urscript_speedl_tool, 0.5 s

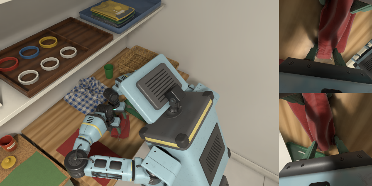R -55 1042 725, 26 96 -5, -95 26 17, 59. L -78 1043 611, 26 96 -5, 95 -26 -17, 49. Base. Camera 1867, 5 74 67, 100 -7 0

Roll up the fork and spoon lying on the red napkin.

speedl(in_tool([0.001, -0.001, 0.001, 0.00, 0.00, 0.00]), a=5) # right
rq_move(133) # right
speedl(in_tool([0.000, 0.000, 0.001, 0.00, 0.00, 0.00]), a=5) # left
rq_move(149) # left
set_base([0.000, 0.000, 0.000])
